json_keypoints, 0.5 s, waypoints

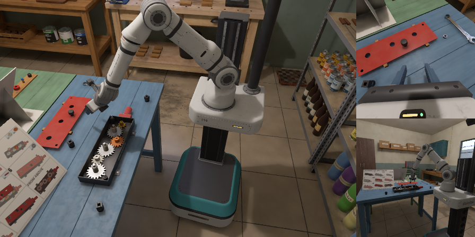R 262 -575 90, -20 -62 -75, -95 30 1, 48. Base. Camera 1042 67 898, -70 -19 -68, -27 96 1
{"arm": {"points": [286.5, -500.1, 180.7, 294.6, -585.2, 89.9, 229.6, -564.8, 90.5]}, "base": [0.0, 0.0, 0.000]}

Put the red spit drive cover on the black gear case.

{"arm": {"points": [304.4, -623.8, 171.3, 297.0, -709.6, 81.0, 236.7, -678.0, 81.7]}, "base": [0.2, 0.0, 0.000]}
